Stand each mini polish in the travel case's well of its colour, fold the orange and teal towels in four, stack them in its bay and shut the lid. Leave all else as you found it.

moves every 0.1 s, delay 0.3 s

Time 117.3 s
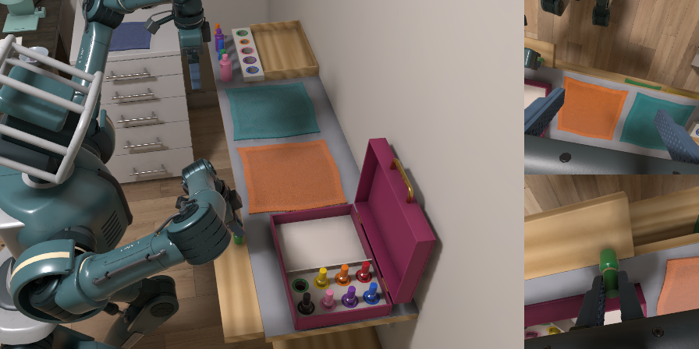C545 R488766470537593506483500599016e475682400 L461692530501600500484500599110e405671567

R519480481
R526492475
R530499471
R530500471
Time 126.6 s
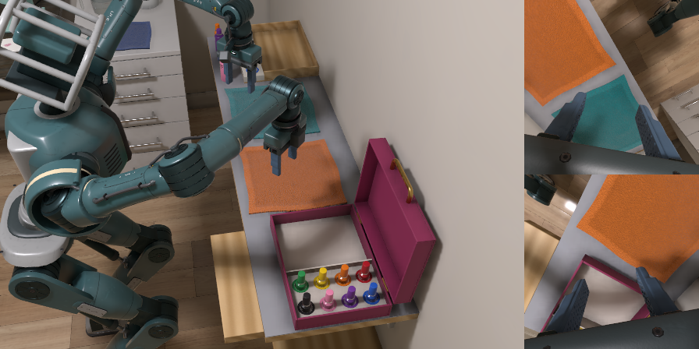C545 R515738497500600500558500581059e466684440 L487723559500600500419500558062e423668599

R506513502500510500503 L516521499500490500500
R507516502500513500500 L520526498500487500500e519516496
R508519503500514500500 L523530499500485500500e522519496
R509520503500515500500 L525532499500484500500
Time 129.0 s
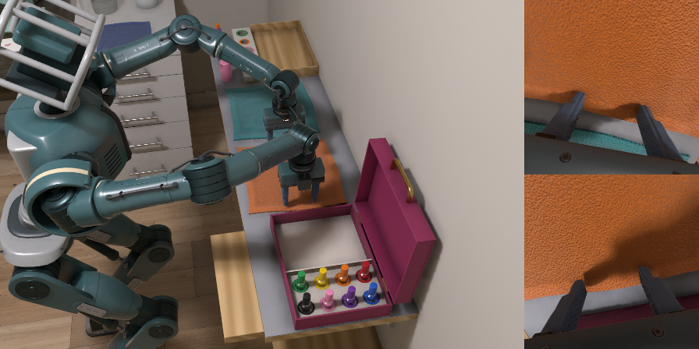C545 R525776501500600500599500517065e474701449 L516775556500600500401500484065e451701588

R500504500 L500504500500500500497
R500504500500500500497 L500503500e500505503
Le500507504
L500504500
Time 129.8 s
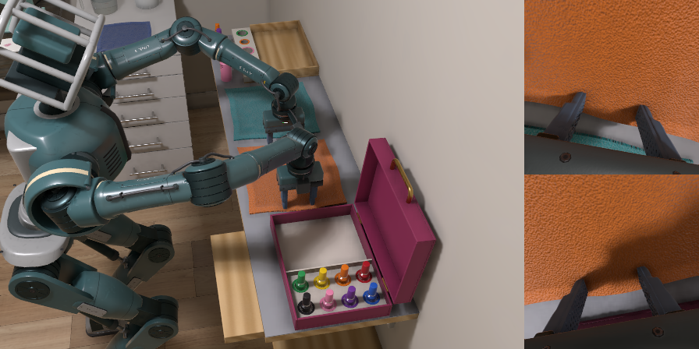C545 R525778501500600500599500517062e474702449 L516777556500600500401500484062e451703589

R500503500500500500493 L500503500500500500493
hold
R501502500500500500490
hold
R501502500500500500503 L500503500500500501493
hold
L500503500500500500500
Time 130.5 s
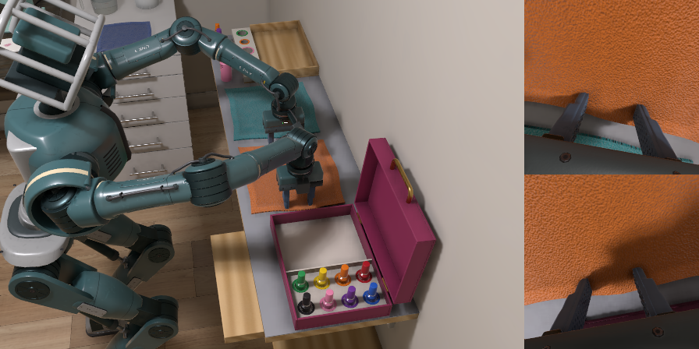C545 R525778501500600500599500517049e474702449 L516777556500600500401500484056e451703589

hold
hold
hold
R500501500 L500501500500500500503
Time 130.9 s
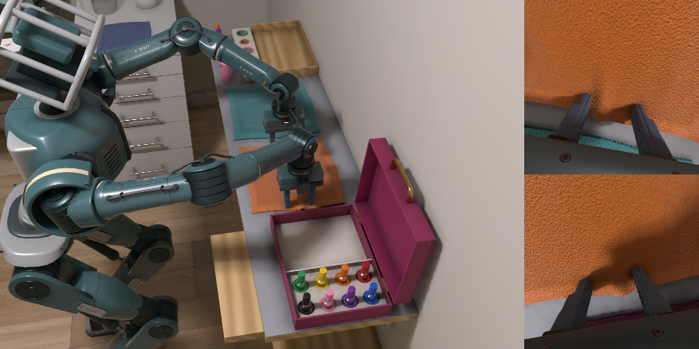C545 R525778501500600500599500517052e474703449 L516777556500600500401500483050e451703589

hold
hold
L500501500
hold
R500501500500500500494 L500502500500500500493
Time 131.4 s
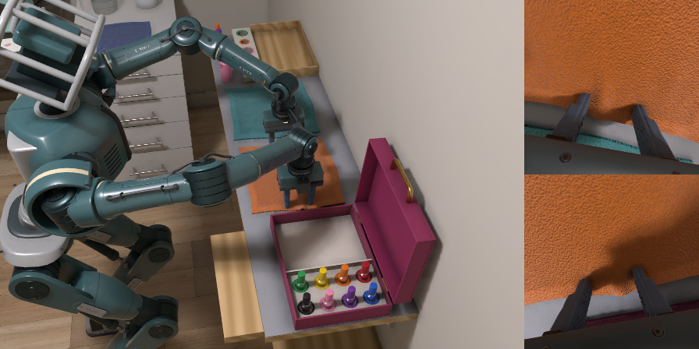C545 R525778501500600500599500517052e474702449 L516777556500600500401500483053e451703589

R500502500 L500503500
R501503500500500500490 L500504500500500500490
R501503500
L501503500500500500503
hold
R501503500500500500490 L500503500500500501496
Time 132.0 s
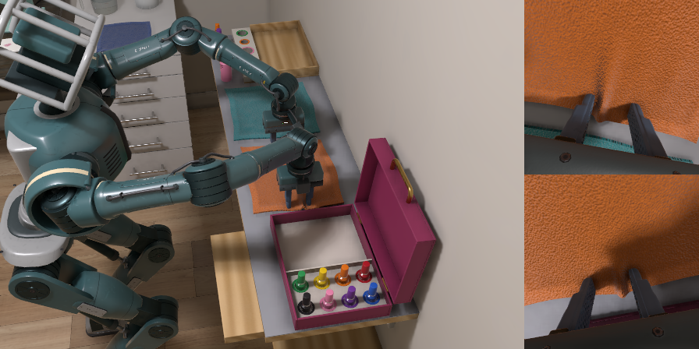C545 R525778501500600500599500517042e474703449 L516777556501600500401501483039e451703589

R501503500500500500490
R500503500
R500503500500500500503
R500503500500500500496 L500503501500500500490
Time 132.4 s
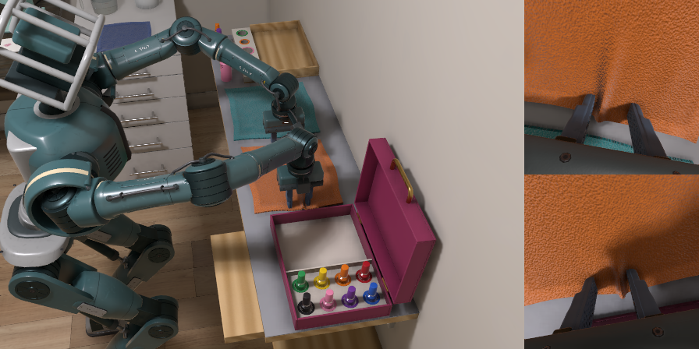C545 R525778501500600500599500517033e474703449 L516777556500600500401500483041e451703589

L500503501500500500490
L500503501500500500503
hold
hold
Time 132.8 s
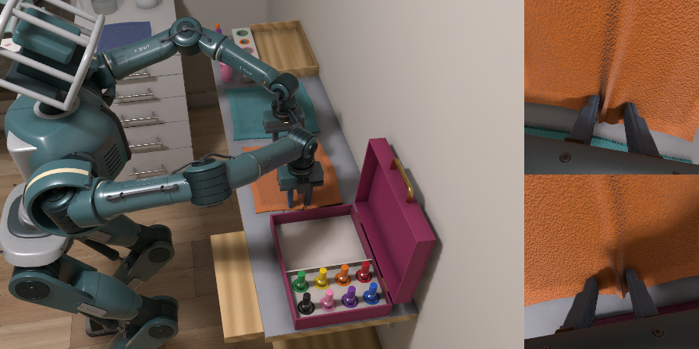C545 R525778501500600501599500517034e474703449 L516777556500600500401500483027e451703589

hold
R501501500 L501501500
hold
R500501500 L500501500
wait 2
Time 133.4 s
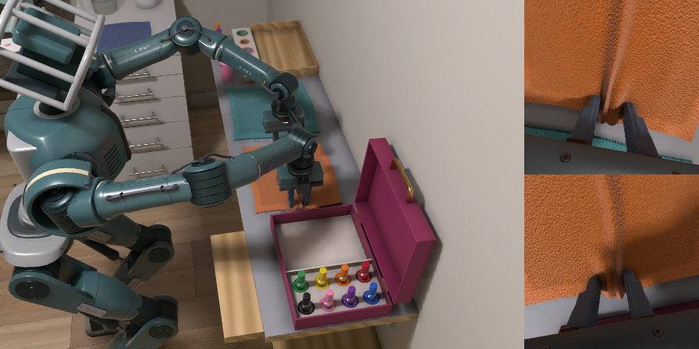C545 R525778501500600501599500517029e474703449 L516777556501600500401501483029e451703589

R500502500500500500490 L500502500500500500490
R500503500500500500490 L500503500500500500490
R500503500500500500490 L500503500500500500490
R501503500500500500496
hold
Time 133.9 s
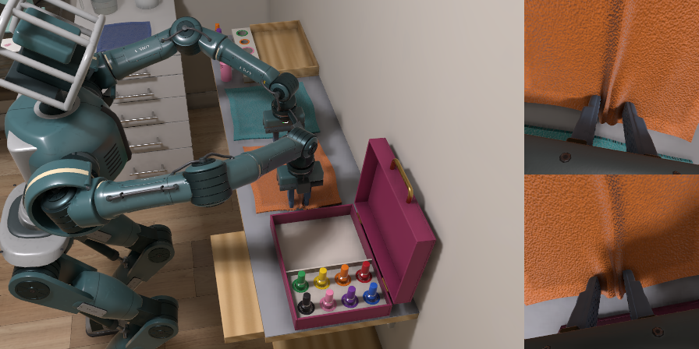C545 R525778501500600501599500517027e474702449 L516777556500600500401500483024e451703589

hold
R501503500500500500493 L501503501500500500494
hold
R500503500500500500496 L500503500500500500496
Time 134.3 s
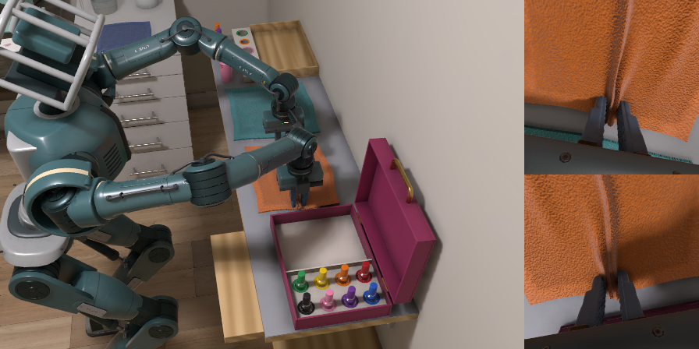C545 R525778501500600501599500517016e474703449 L516777556501600500401501483015e451703589

hold
hold
hold
hold
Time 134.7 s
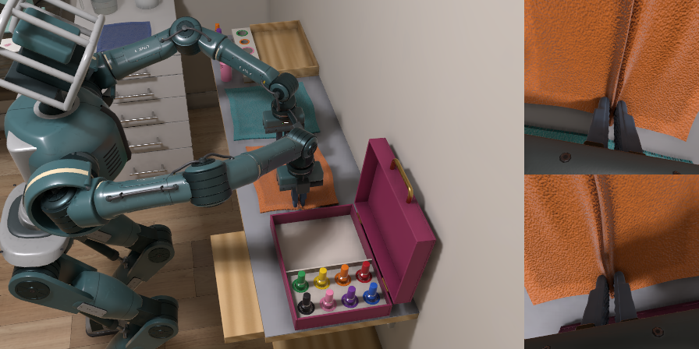C545 R525778501500600501599499517008e474703449 L516777556501600500401501483008e451703589

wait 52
R501500500 L500500501
R500497500 L500497501
R500492500 L500493500
R500487500 L500488500
R501483500 L501483500
R501481499500500498500 L501481500500500498500
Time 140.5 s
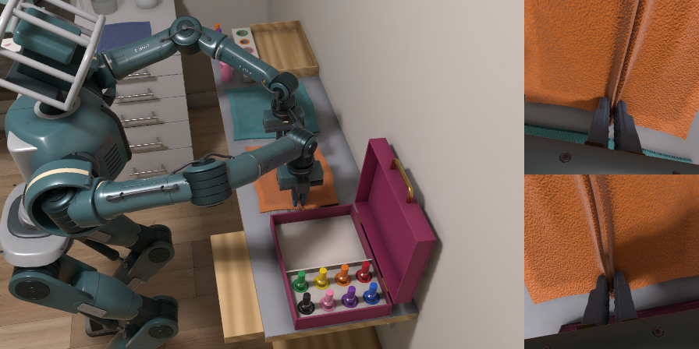C545 R525777501500600501599500517008e474702449 L516776556501600500401501483007e451703590

R502480499500500494500 L502480500501500494500
R502480500501500491500 L502480501502500491500
R502480501502500490500 L503480501502500490500
R503481501502500490500 L503480501502500490500
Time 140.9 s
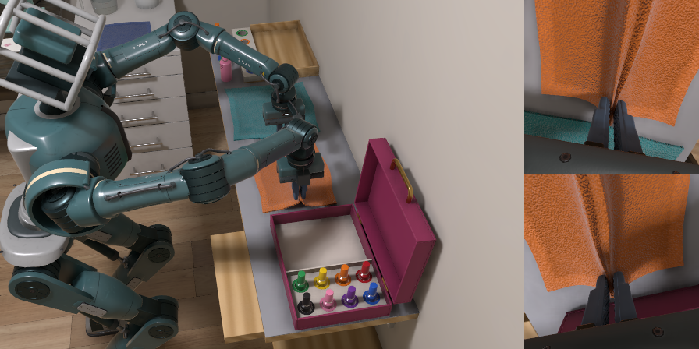C545 R525770501503600501599497517008e473699448 L517769556503600500401503483007e450700590

R503481500501500491500 L503480501502500491500
R502480500501500491500 L503480501501500491500
R502479500502500491500 L503480500501500491500
R502480500502500491500e490484494 L502480500502500491500e489482503
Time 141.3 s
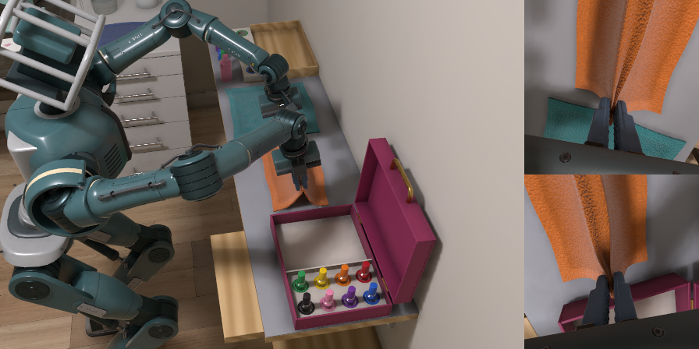C545 R526761502517598503597482516008e470692443 L518760557518598503403518484007e446692594

R502483500501500492500 L502482500502500492500
R502485501501500493500 L502485501501500493500
R502489500501500495500 L502490501501499495500
R501493500500500496500 L501493500501500496500
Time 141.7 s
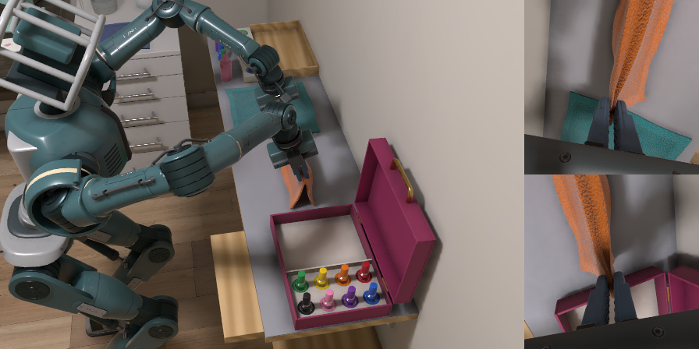C545 R527752502530595505594469516007e467685440 L519751557531595505406531484007e441686595

R500497500500500498500
L500499501
hold
hold
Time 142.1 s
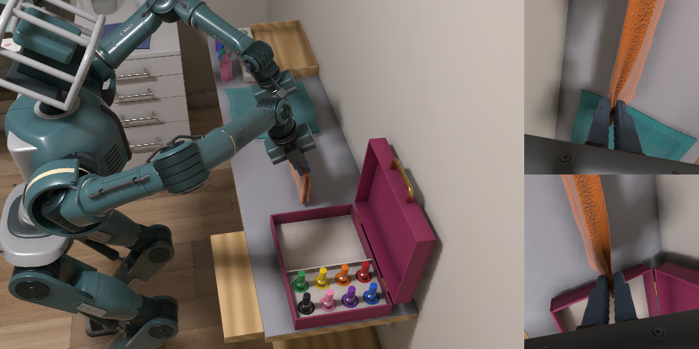C545 R528748502537593506592463515007e464682439 L519747557537593506409537485007e439682596

hold
hold
hold
hold
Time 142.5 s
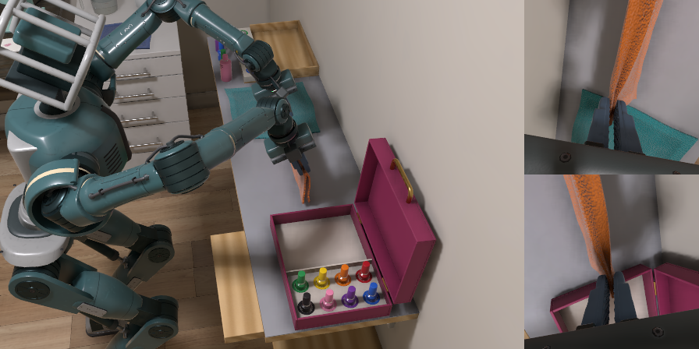C545 R528748502537593506591463516007e464681439 L519747557537593506409538485007e439682596

hold
hold
hold
hold
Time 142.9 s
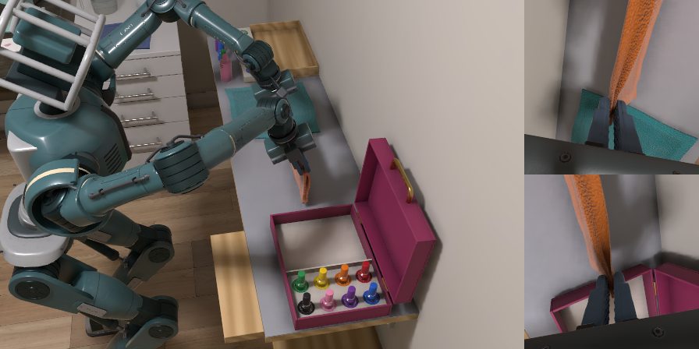C545 R528748502537593506591463516007e464682439 L519747557537593506409538485007e439682596

hold
hold
hold
hold
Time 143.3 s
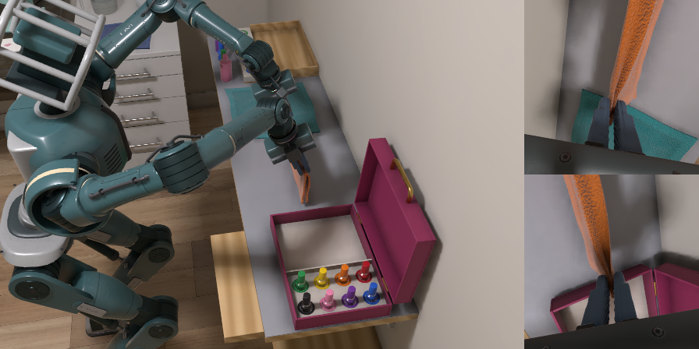C545 R528748502537593506591463516007e464682439 L519747557537593506409538485007e439682596

hold
hold
hold
hold
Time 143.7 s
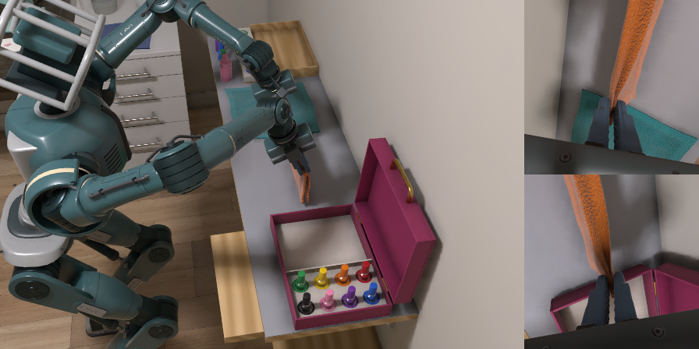C545 R528748502537593506591463516007e464682439 L519747557537593506409538485007e439682596

hold
hold
hold
hold
hold
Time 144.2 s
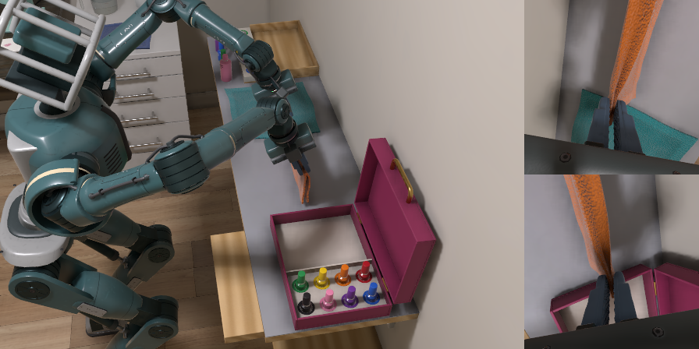C545 R528748502537593506591463516007e464682439 L519747557537593506409538485007e439682596

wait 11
R499501499500500499500 L498501500500500499500
R497503499501500498500 L497503499500500498500
R495504499501500496500 L495504499501500496500
R492506498501500495500e498500491 L492506499501500495500
R489508498501500494500e499503488 L489508498501500494500e493498509
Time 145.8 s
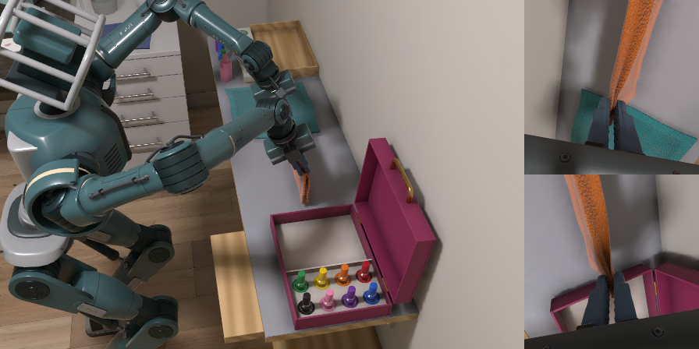C545 R527749502538592506591462516007e464681438 L519747557538592506409538485007e438682597

R488509498501500493500e498501489 L488509498501500493500e494502511
R488510499501500493500e496498492 L488509498501500492500e494501510
R488509498501500493500e498501491 L488509498501500492500e496502509
R489509497501500492500e500506489 L488509498501500492500e497505509
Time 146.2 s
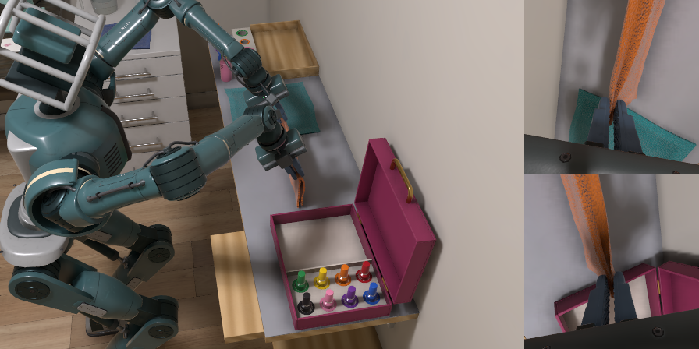C545 R524751501544590508588456515007e463681435 L516750556544590507412544485007e436681599

R489510497502500491500e500505491 L489510498502500492500e498504507
R488510499502500492500e500503495 L489510498502499492500
R488510498501500492500e502506494 L488510498501499493500e500505506
R488511497501500493500e504512492 L488510498501500493500e501512509
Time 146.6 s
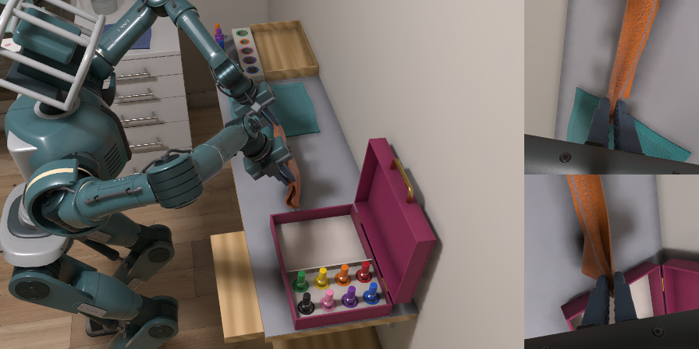C545 R518756500555583509582444514007e462682430 L510754555555583509418556486007e434682604

R489510498501500493500e504512494 L489510498502500492500e502511507
R489509498501501493500 L489510498502500492500e503507503
R488510498501500493500 L489510498501500493500e503505501
R489512498501500493500 L489511498501500494500
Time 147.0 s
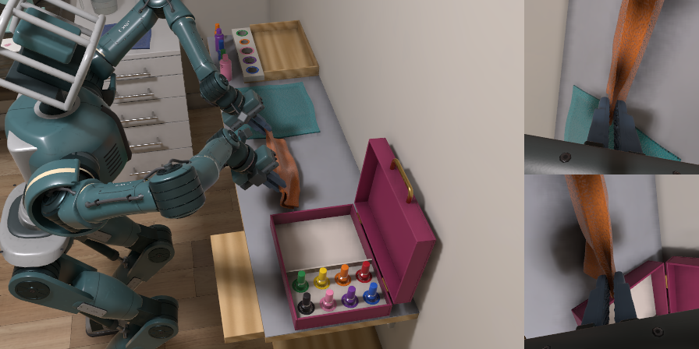C545 R513760499564576511575435513007e463685427 L504759554564576511425565487007e434685606

R489512498501500494500 L489512498501500494500
R489511498501500494500 L489511499502500494500
R489511498501500493500 L488511499502500493500
R489511498501500494500 L488511498501500494500
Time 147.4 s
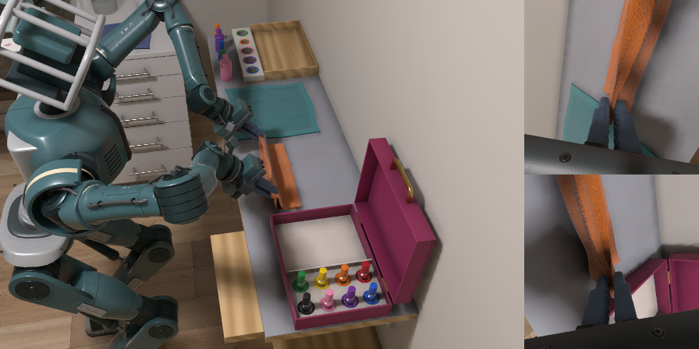C545 R508765498572569512568427511007e465689427 L500763553572569512432573488007e435688607

R488511498501500495500 L488511497501500495500
R488511498501500496500 L488510498501500496500
R488511498500500497500 L488511498500500497500
R489510498500500498500 L489510498500500498500
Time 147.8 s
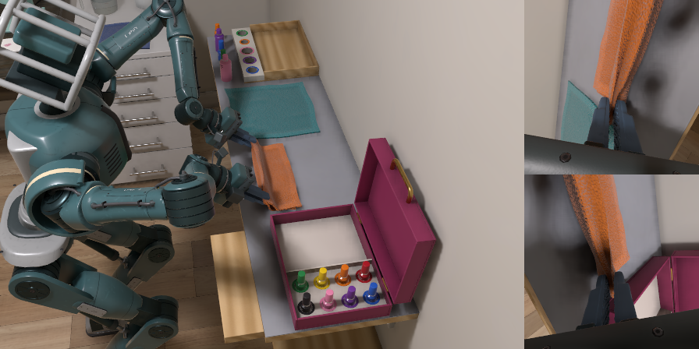C545 R503769498577562513561421510007e467693428 L494768553578562513439579489007e438692607

R491508498500500498500e504505506 L491508498501500498500
R493506498e502503507 L493505499
R496503499500500499500 L496504500500500499500e502501497
R498502500 L498502500
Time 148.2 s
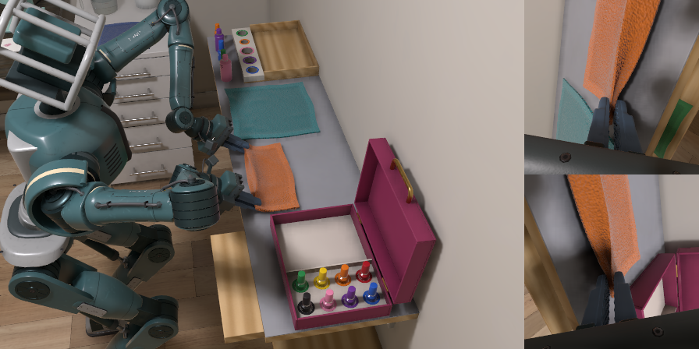C545 R498773497580559514558419510007e470698430 L490772552580559513442581490007e441696605

hold
R500500500
hold
R500499500500500500511 L500500500500500500511
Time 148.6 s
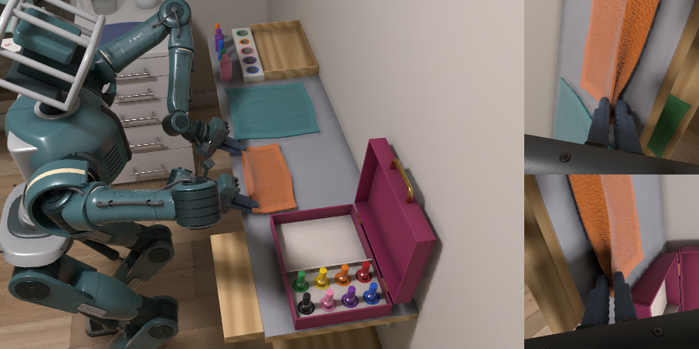C545 R496775497581558514557418510007e470699431 L488774551581557513443582490007e442697604

R501498500 L501499500
R502497500500500500513 L502497501500500500517
R502497500 L502496501
R501498500 L501498501
R499497500 L499497500
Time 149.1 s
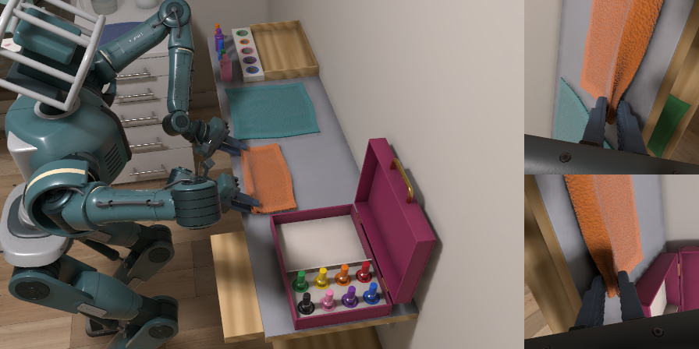C545 R496775497580558514557418510018e470698431 L488774551581558513443582490018e442697604

R495496499 L495496499
R490495498 L490495498
R488493498500500502500 L488493497500500502500
R487491498500500504500 L488491498499500504500
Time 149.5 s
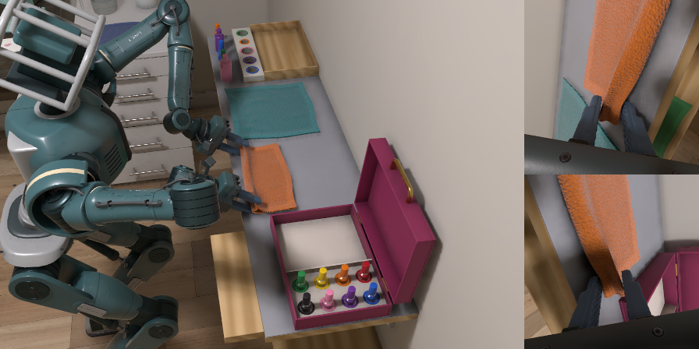C545 R497774497580558514557418510026e470698431 L488772552581558513443582490026e441696605

R488490498499500506500 L488489498499500506500
R491488498498500509500 L490487498499500509500
R494485498498501510500 L494486499498499511500
R498486500498501510500 L498486500498499510500
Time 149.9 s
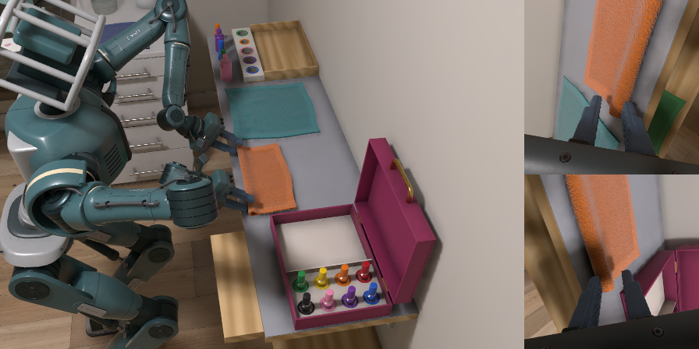C545 R493771496579559514559420510026e469695429 L484770551579559513442581490026e440693605

R501488501498500509500e490485493 L501488500498500509500e488486505
R501493501499499506500e493490496
L501498500
R500501500500500500500 L500500500
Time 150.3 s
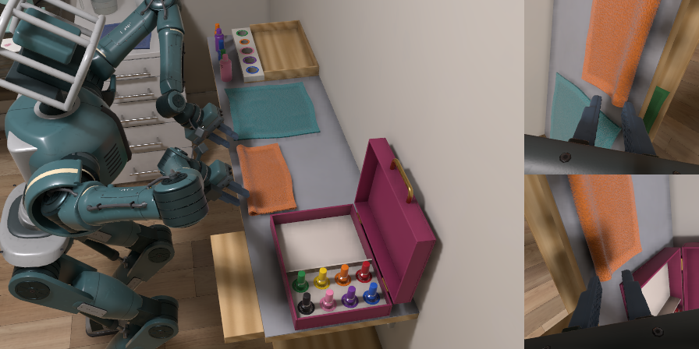C545 R489765495570571511570429512026e464689425 L480764550569571512430570488026e434687608

hold
hold
R500499502499498501500 L500499502500500501500
R501498504498496502504 L501497503500501502503
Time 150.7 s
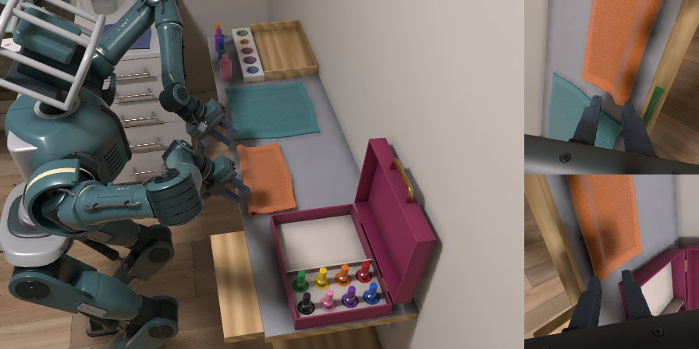C545 R489763495566574511573433513026e462686424 L481762550566574511427567487026e432685609

R503497506496494502500 L501495505500501503500
R503497508494491503507 L501493507500501504500
R503496511492488505500 L502491509500501504500
R504495512491486506504 L502490511500501505503
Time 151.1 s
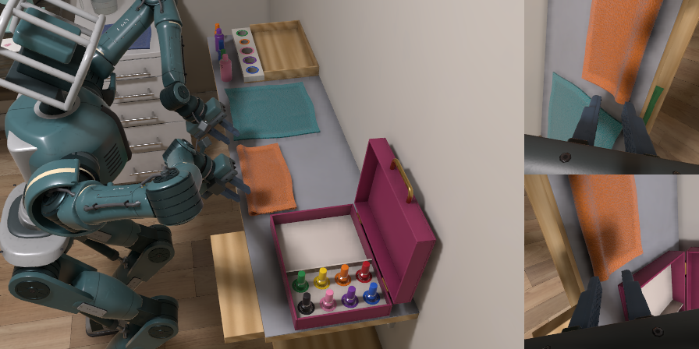C545 R489763496564576512574434516027e462686424 L481761551565575511426566488029e431685610

R505495513490486506500 L502489511500501506500
R505494513491486506504 L503489511500501506500
R504494513491485506500 L503489511500502506500
R504494512491485505504 L502489511500502505504
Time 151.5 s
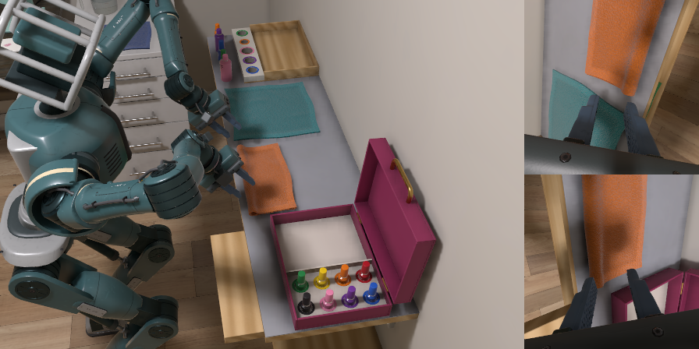C545 R491761501557581513574442535038e461683426 L482757555560579510422561489032e426683614

R504495512491486505500e501495514 L502489511500501505500
R504495512490486506505 L502489512500501506500
R504496512490485506500 L502489512500501506500
R504497511491485506504 L503490512500501506504e492498504
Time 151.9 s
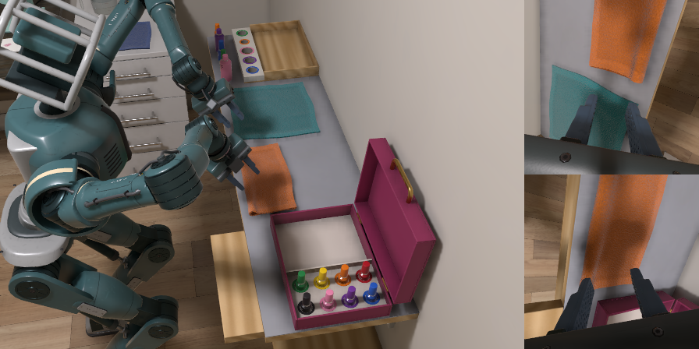C545 R493759506546588513568455558046e462681430 L483753560553584508416554491036e420683618

R505498510491486506500 L503490511500502506500
R505500510491485506503 L503490512500502506500
R505501512493485506500 L504491512499501506500
R506502513495484506504 L505491512499501506503
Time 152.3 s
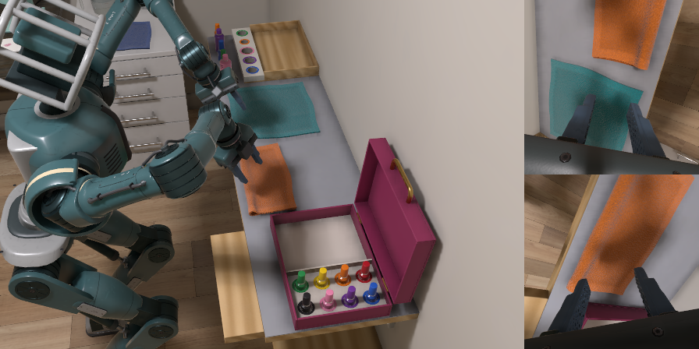C545 R495757511536593509556471577055e463681436 L484748565546589508412546492040e416683621

R506504513496484507500 L505492512500502506500
R506506512496484507503 L505492513500502506500
R506508511496484507500 L505493513500502506500
R506508511496484507503 L505493513499502506504
